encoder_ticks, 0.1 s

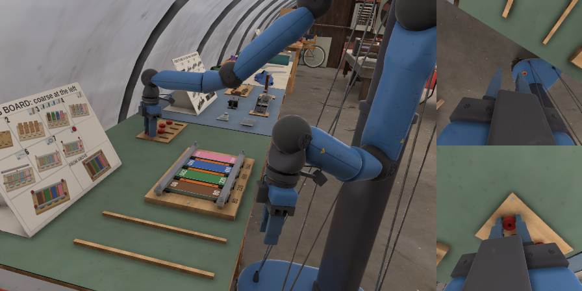R joints 30 36 51 0 -87 -52, 562 -497 23, 0 0 -100, 36 -93 0, 29. L joints 14 -3 120 0 -113 -27, 401 297 94, 6 2 -100, -21 -98 -3, 32. Torso joints 709. Base. Camera 713 822 530, -30 -87 -38, -95 29 9
2393,2460,2624,2048,1059,1460,29,2210,2012,3411,2048,762,1746,32,709,0,0,2048

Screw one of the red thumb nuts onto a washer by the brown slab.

2393,2457,2643,2048,1043,1460,0,2211,2012,3411,2048,762,1745,32,709,0,0,2048
